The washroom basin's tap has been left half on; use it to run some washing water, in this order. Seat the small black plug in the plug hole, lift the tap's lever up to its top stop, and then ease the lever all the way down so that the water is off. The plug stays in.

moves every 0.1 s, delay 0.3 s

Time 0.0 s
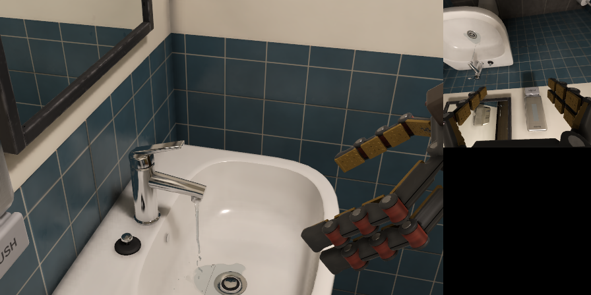C532 R524578349429567523468498405132e672537302

R500499499
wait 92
R498501504496504502496
R495503509491509503491
R491507514487513504500
R487508518486514504487
R486510520486514504500
R486510522486514505493
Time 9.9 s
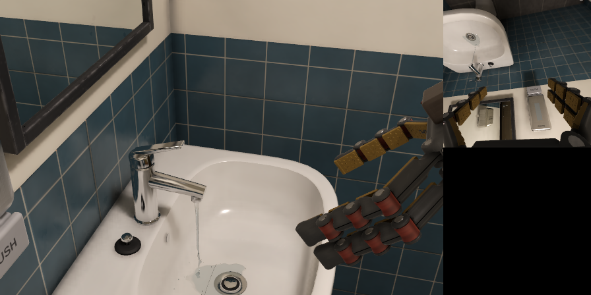C532 R524579351429567523462492408131e670536300

R486511521485514505500
R486511522486514505493
R486511521486514504500
R487511521486514504493
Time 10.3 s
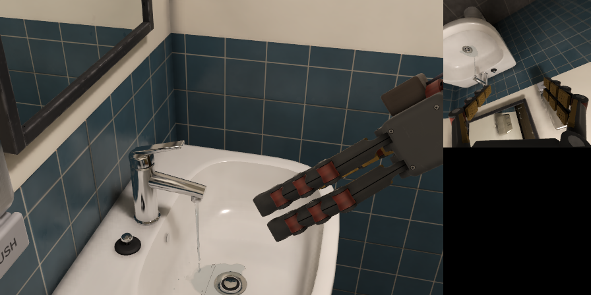C532 R518583359430568523446471421116e660531298

R487511521486514504500
R487511521486515505493
R486511520486515505500
R487512520486514504494
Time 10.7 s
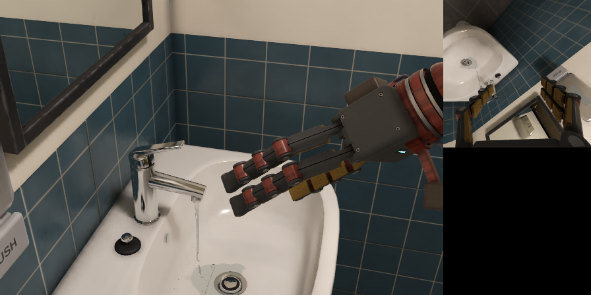C532 R512588368430568522435453441106e648527299

R486511521486514504500
R486511521486514504493
R486512520486515505500
R487512519486515505493
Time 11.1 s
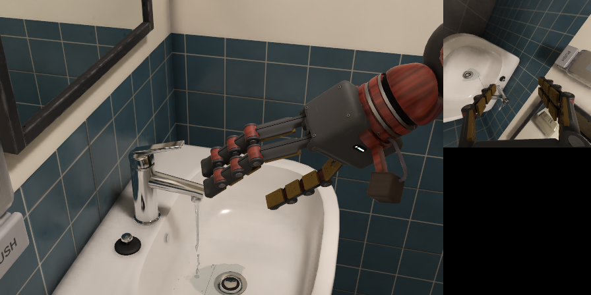C532 R506593376431569523428439466096e638524304

R487512519486515504500
R486511519487514504493
R486512520487514504500
R486513519486514504493
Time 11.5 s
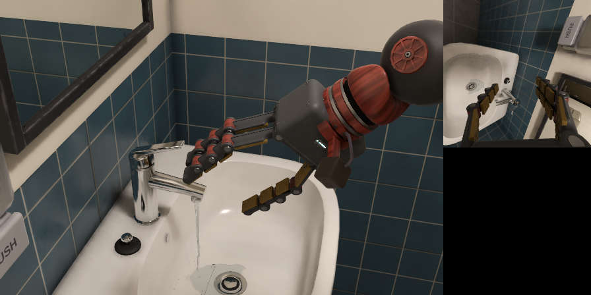C532 R500599385432569523428431495086e627521310

R486512519486515504500
R486513518486515504493
R486513518487515504500
R486513518487515504493
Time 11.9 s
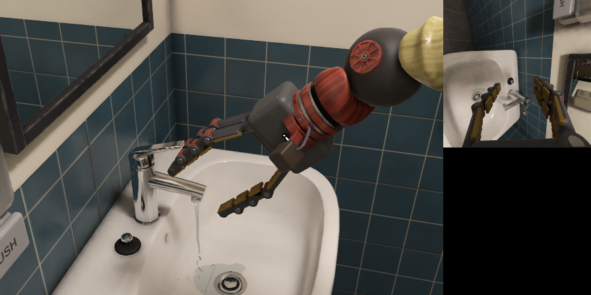C532 R494605394433570522434429523076e617520317

R486513518487515504500
R486514518486515504494
R486514518486515504500
R486515517486515503494
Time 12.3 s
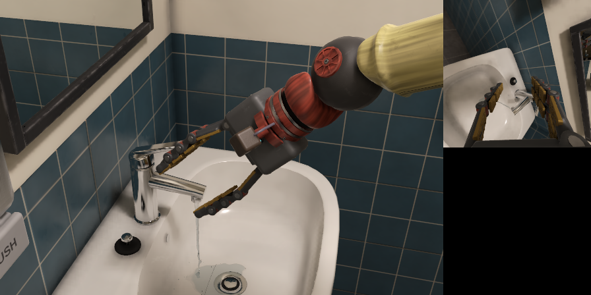C532 R488611402434571523445433550066e608520325

R486515516487515503500
R486515516487515503493
R486515516487516504500
R487516516487516504493
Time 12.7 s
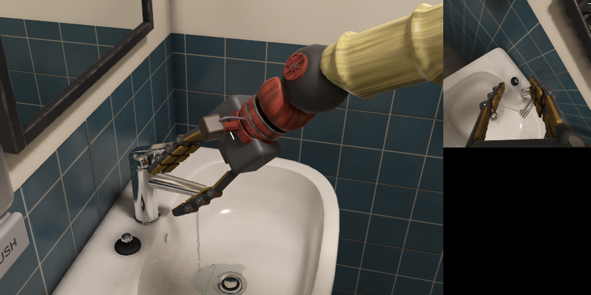C532 R482617410435573522461444573057e598521333

R487517515487516504500
R486517514487515503497
R486518513487515503500
R486518513487516503500
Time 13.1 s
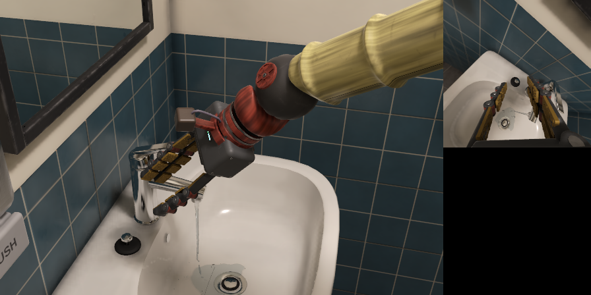C532 R476624417437574522482458589047e589524341

R487520512487516503500
R487519511488516503500
R489520508488516503500
R490518506488516503500
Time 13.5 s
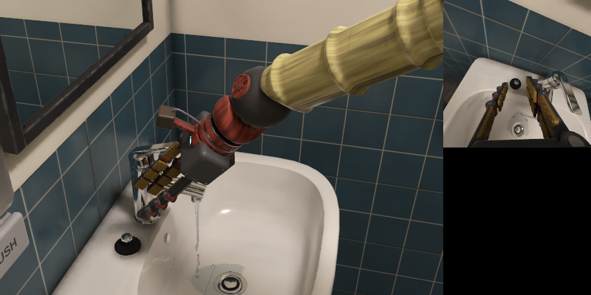C532 R470633423439576521503476597044e580527349

R492515504490513502500
R494511502493509501500
R497505500497504500500
hold
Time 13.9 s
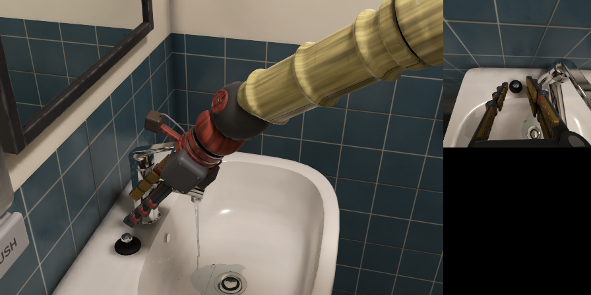C532 R465641428441578521526494596044e573531355

hold
hold
hold
hold
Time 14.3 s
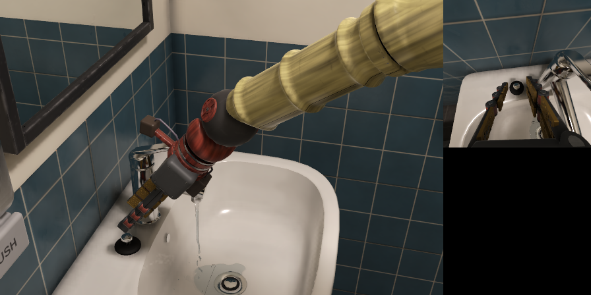C532 R463645428442579521534500594044e570533357

hold
R502497498
hold
R501497498
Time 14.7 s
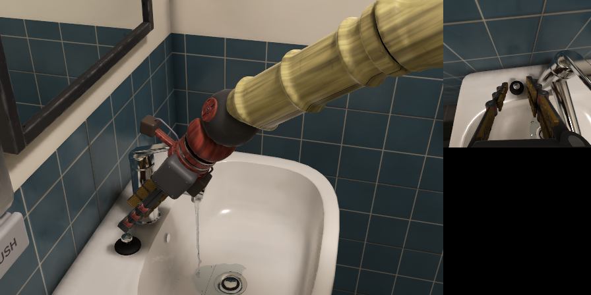C532 R463645428442579521534500594044e570533357

hold
hold
hold
hold
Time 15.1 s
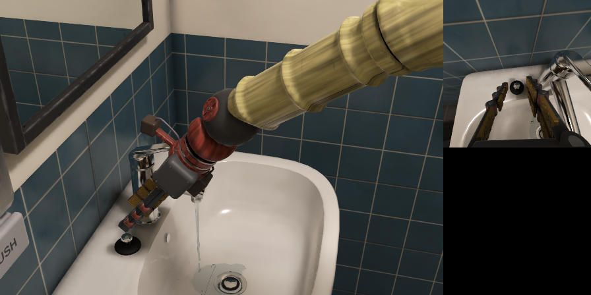C532 R463644428442579521534500594044e570533356

hold
R497507499500500500495
R493517500500500500492
R491522501
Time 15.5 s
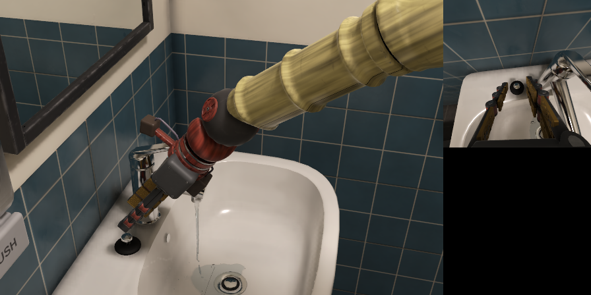C532 R463644428442579521534500594044e570533356

R493518502
R496515500500500500485
R498510499
R499505499
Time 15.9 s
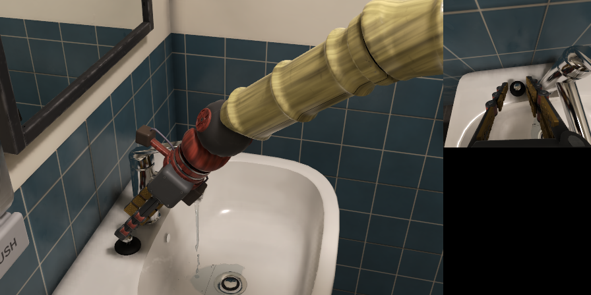C532 R460650429442579521534500594042e567536359

hold
hold
R501498499500500501473
hold
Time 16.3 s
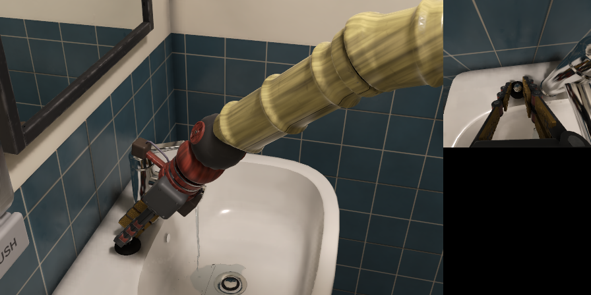C532 R459655429442579520534500594027e564538360

hold
R501498499
hold
hold
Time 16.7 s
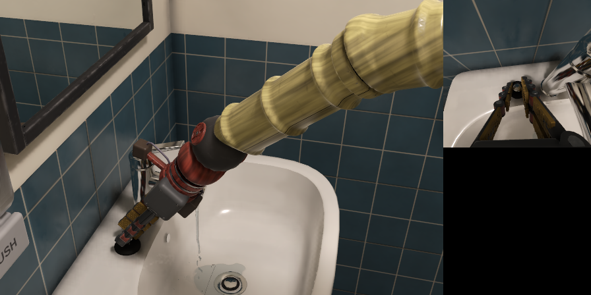C532 R459656429442579520534501594020e564539360

hold
hold
hold
hold
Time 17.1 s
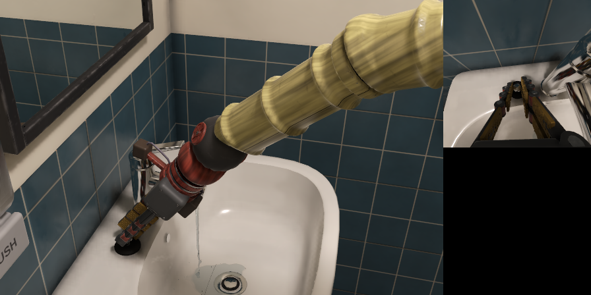C532 R459656429442579520534501594019e564539361

R506487498
R512477496
R525475495501500500500
R537484493
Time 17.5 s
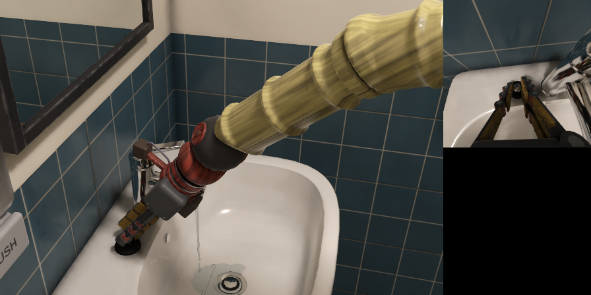C532 R459656429442579520534501594019e564539361

R547495493
R553501494
R555508497
R555512502
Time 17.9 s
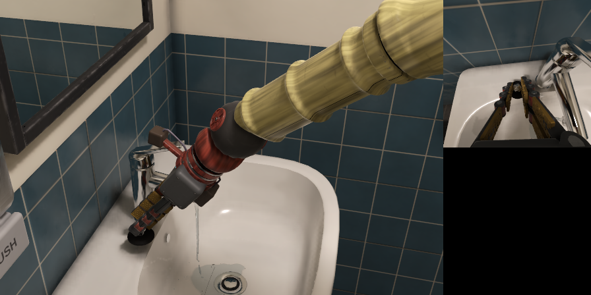C532 R468648427442578521534500594019e572533356

R553517509
R550521514
R546526517
R541532517
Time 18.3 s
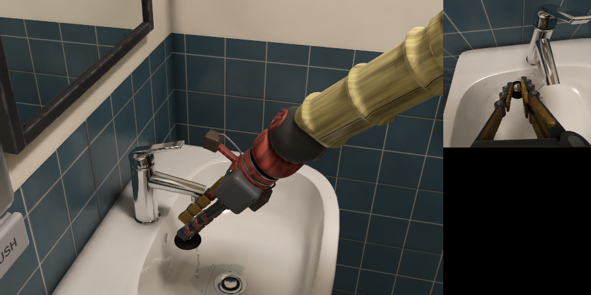C532 R489651426441578521534500594019e584530352

R533540514500501499500
R524544510
R514541505
R507532501
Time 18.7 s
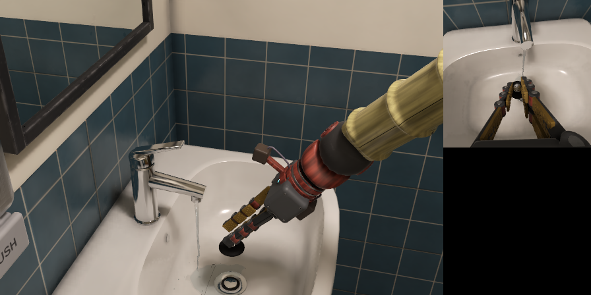C532 R508661433441578520533500594019e590535356

R502517499
hold
hold
hold
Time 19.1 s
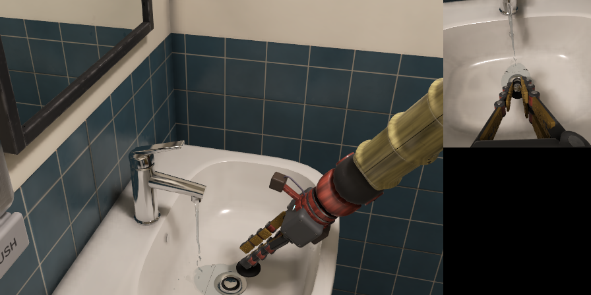C532 R514678436442579521534501594019e588544363

hold
hold
R500499499
R493504501
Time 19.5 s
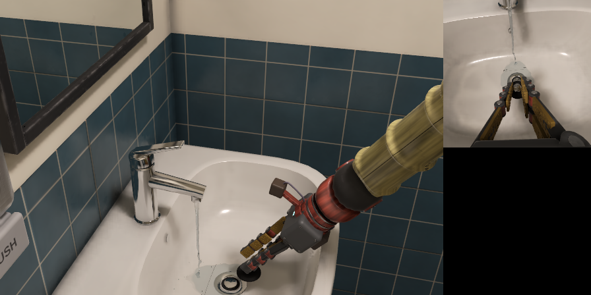C532 R514680436442579521534500594019e588545363

R485511504
R481516505
R482517505
R488514503
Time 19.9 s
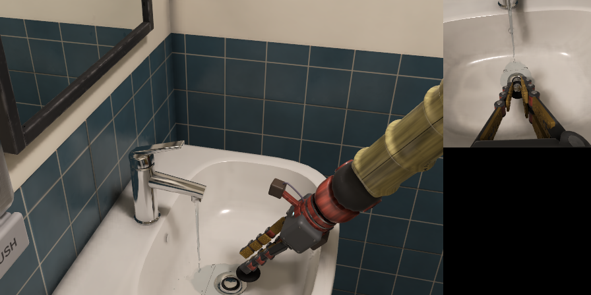C532 R513680436442579521534500594019e587546364

R494511501
R499509500
R500508499
R501508499
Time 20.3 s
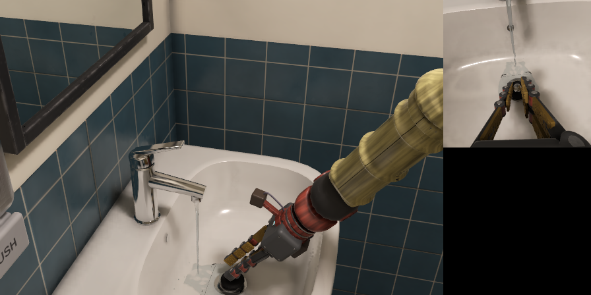C532 R506688439442579521534500594019e582552369

R501510499
R501511499
hold
hold
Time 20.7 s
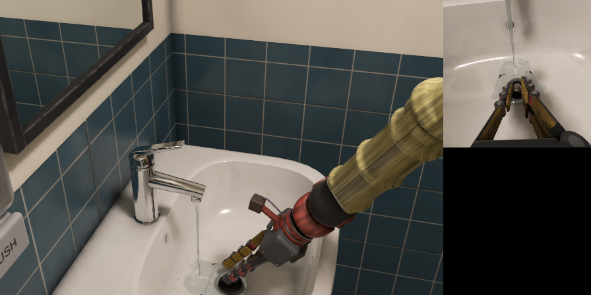C532 R506690439441578521534500594019e581555369

R501510499
R501504499
R501499499
R501497499
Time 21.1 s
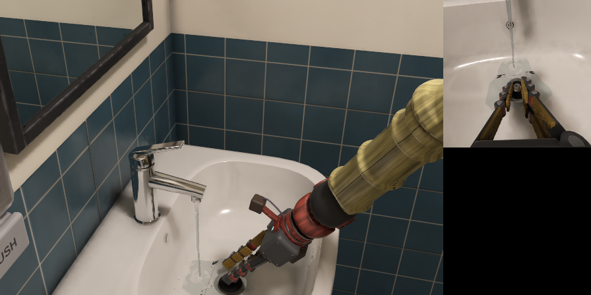C532 R506690439441578521534500594019e581555370

R501497499500500499500
hold
hold
hold
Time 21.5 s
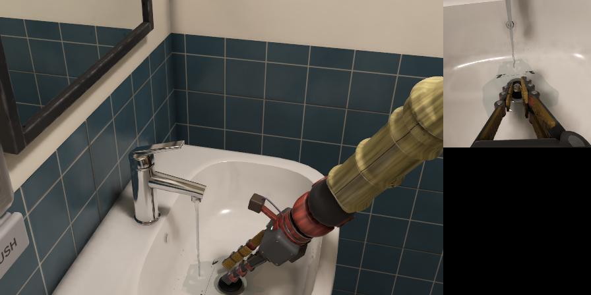C532 R505690439442579521534500594019e581554369

R501503499
R501507499
R501504499
R501500499500500499519
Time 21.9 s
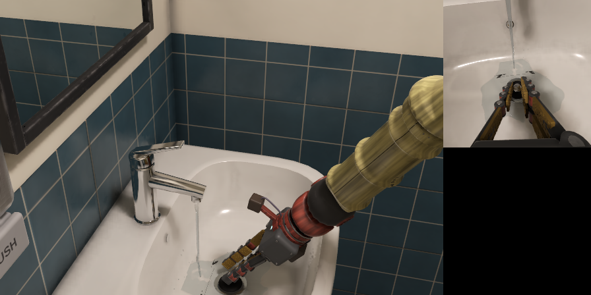C532 R505690439442579521534500594019e581554369

hold
hold
hold
hold
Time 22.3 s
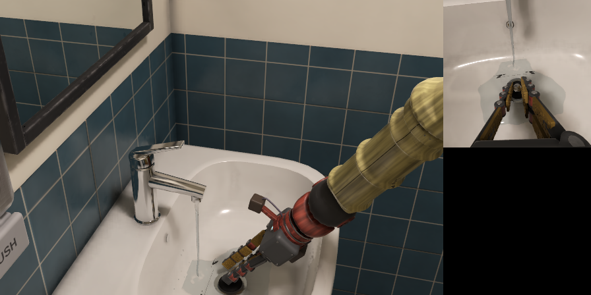C532 R505690439442578521534500594019e581554370

R500497498
hold
hold
hold
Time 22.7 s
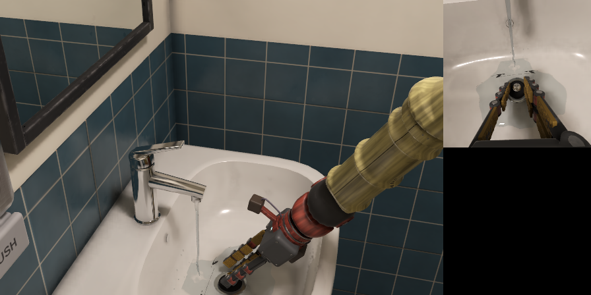C532 R506691439442579521534500594037e581554370

hold
hold
R501484499500500501503
R501468499501499503508
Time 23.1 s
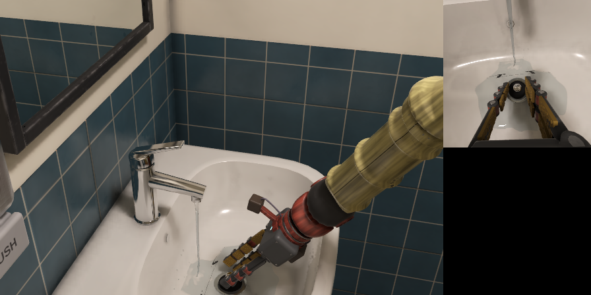C532 R505690439442579521534500594038e581554369

R500451500501498504500
R500444499501498504500
R498440501501498504500
R497439501502498505500
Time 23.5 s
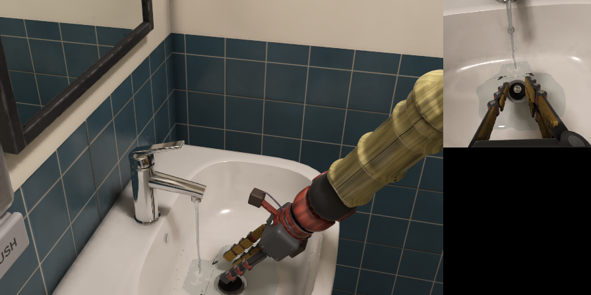C532 R505685439441578521534500594038e583551367

R496439500501497505500
R495438500501497505500
R494439501501498505500
R492440502502498505500
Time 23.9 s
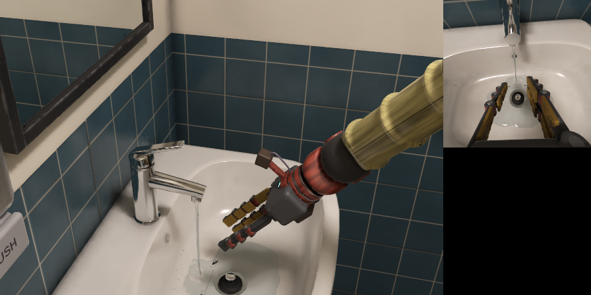C532 R505662439436574521531500595046e589539360

R488441503501498505500
R482444504501498505497
R470456507501498504500
R461471508501498503494
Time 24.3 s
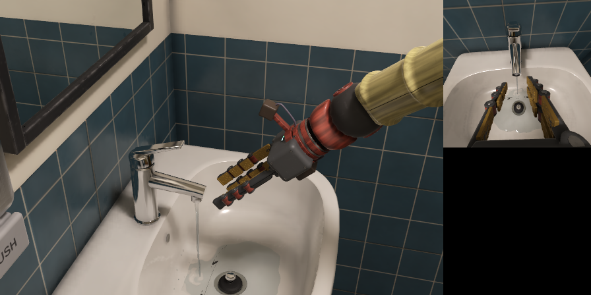C532 R502638440430569520528500596046e594531352

R460487508
R468496507500500501492
R477501505
R483501503
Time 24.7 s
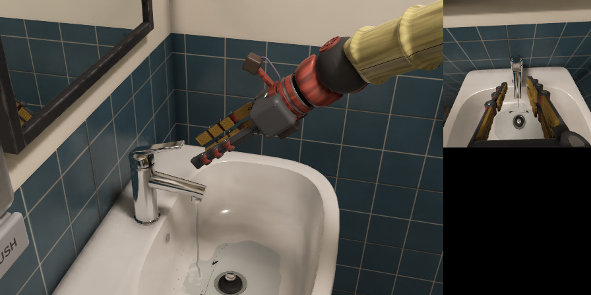C532 R491621443426565519526500597045e593528351

R490500501
hold
hold
R502498499501500500462
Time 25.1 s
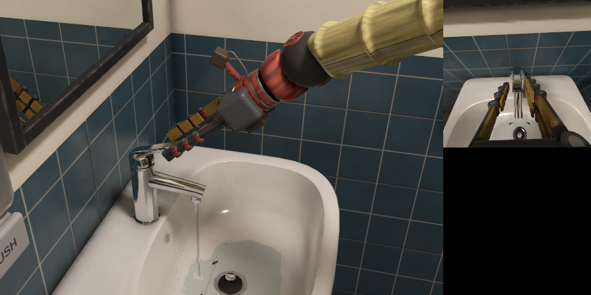C532 R480621446426565519525501597037e587530356

R501498499
hold
hold
hold
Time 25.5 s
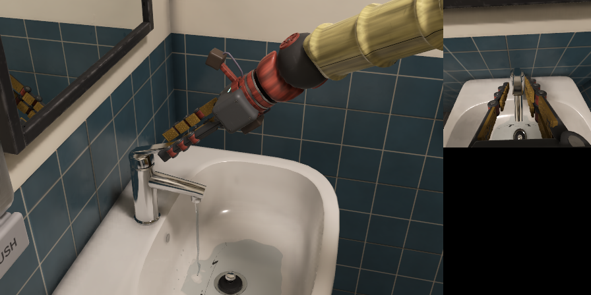C532 R479621446426564519526500597037e586531356

hold
hold
hold
hold
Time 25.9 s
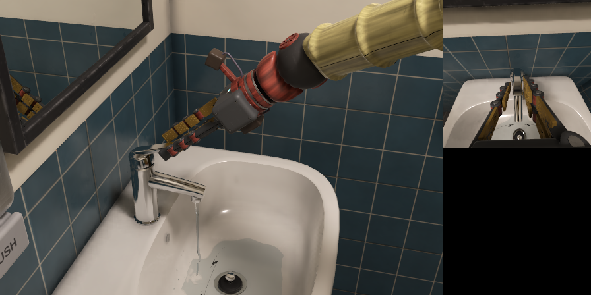C532 R479621446426564520526500597026e586531356

hold
hold
hold
R499495498499500496500
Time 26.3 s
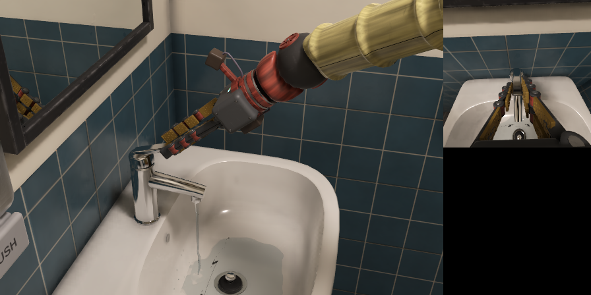C532 R479621446426564520526500597021e586531356

R496492499497500491500
R494488499496499487500
R492487500496499486500
R492488500497500486500
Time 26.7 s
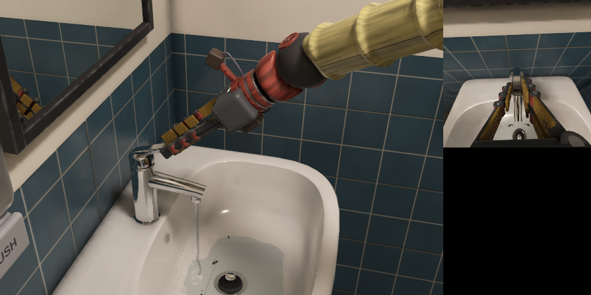C532 R479621446427566519526500597021e586530356

R492489500498500488500
R494491500498499491500
R494491500499499494500
hold
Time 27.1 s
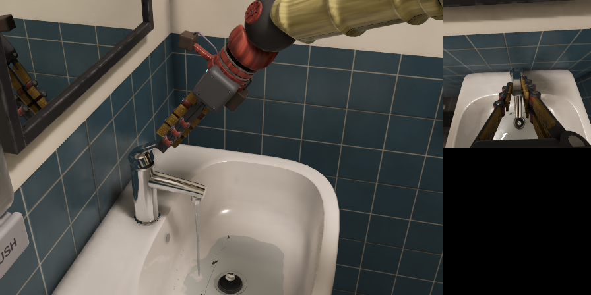C532 R477617447443581515526501597021e580530359

hold
hold
hold
hold
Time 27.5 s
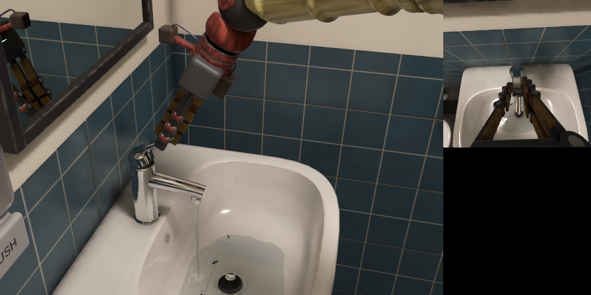C532 R476617447453588512526500597021e576532362

hold
R497495499502499507500
R500498498504499513500
R503501497505500517500
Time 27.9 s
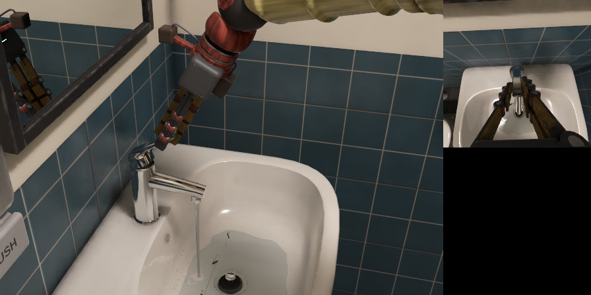C532 R476617447453588512526500597021e576532362

R506504496505500517500
R508507496505500516500
R509510495504500516500
R508511496503500514500
